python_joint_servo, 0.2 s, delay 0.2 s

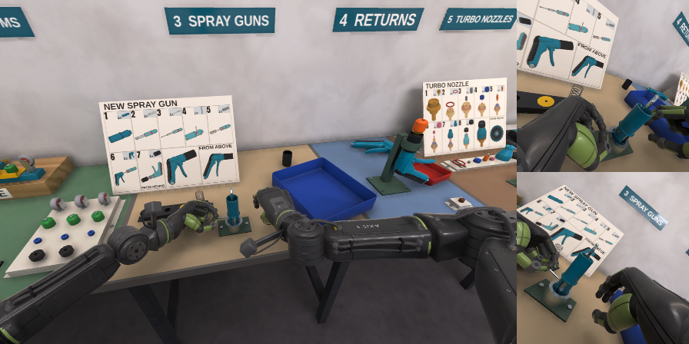R joints 72 46 -92 122 -1 -69 89, 537 -114 838, 56 7 -83, 82 11 56, 18, tips 15 30 124, 23 63 125, 7 63 125, -10 40 66, -22 39 60. L joints 51 38 -66 93 71 -18 62, 553 3 814, -3 -91 -42, -100 4 -2, 0, tips 18 -39 106, 20 -52 108, 7 -44 67, -10 -41 59, -22 -41 54. Torso joints 297. Base. Head -11 35. Camera 108 -18 1282, 80 -16 -58, -20 -98 0
right.servo_j([1.248, 0.801, -1.608, 2.135, -0.022, -1.213, 1.550])
right.gripper.move(0.018)
right.move_thumb(0.015, 0.030, 0.124)
right.move_index(0.023, 0.063, 0.125)
right.move_middle(0.007, 0.063, 0.125)
right.move_ring(-0.010, 0.040, 0.066)
right.move_little(-0.022, 0.039, 0.060)
left.servo_j([0.888, 0.662, -1.155, 1.623, 1.243, -0.318, 1.081])
left.gripper.move(0.000)
left.move_thumb(0.018, -0.039, 0.106)
left.move_index(0.020, -0.052, 0.108)
left.move_middle(0.007, -0.044, 0.067)
left.move_ring(-0.010, -0.041, 0.059)
left.move_little(-0.022, -0.041, 0.054)
torso.move(0.297)
base.move(0.000, 0.000, 0.000)
head.move(-0.199, 0.620)

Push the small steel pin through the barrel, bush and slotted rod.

right.servo_j([1.249, 0.802, -1.608, 2.136, -0.020, -1.213, 1.550])
right.move_index(0.024, 0.063, 0.125)
right.move_middle(0.007, 0.064, 0.125)
left.servo_j([0.917, 0.674, -1.203, 1.602, 1.467, -0.265, 0.902])
left.move_thumb(0.018, -0.042, 0.104)
left.move_index(0.020, -0.049, 0.106)
left.move_ring(-0.011, -0.042, 0.059)
left.move_little(-0.021, -0.040, 0.054)
